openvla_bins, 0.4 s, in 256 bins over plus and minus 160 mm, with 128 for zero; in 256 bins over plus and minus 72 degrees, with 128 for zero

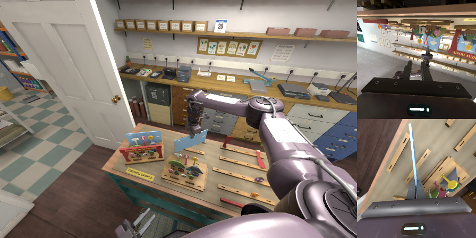R 85 111 779, 0 75 66, 40 61 -69, 3. L -116 396 500, 67 -49 55, -74 -44 51, 22. Base. Head -22 42. Camera 777, 0 -75 -67

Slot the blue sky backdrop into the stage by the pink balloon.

113 167 84 129 173 168 1 128 128 128 128 128 128 52 128 128 128 128 128
